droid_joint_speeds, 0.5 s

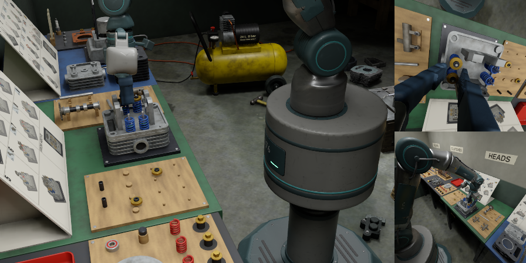R joints 7 24 101 12 56 -10, 566 -19 101, 2 17 -98, 6 98 17, 29. Torso joints 53. Base. Camera 668 1071 635, -22 -83 -51, -96 27 -4

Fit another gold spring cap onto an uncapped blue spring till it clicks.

[-0.11, -0.11, -0.07, -0.05, 0.16, 0.00, 0.68, 0.000, 0.000, 0.000, 0.000]
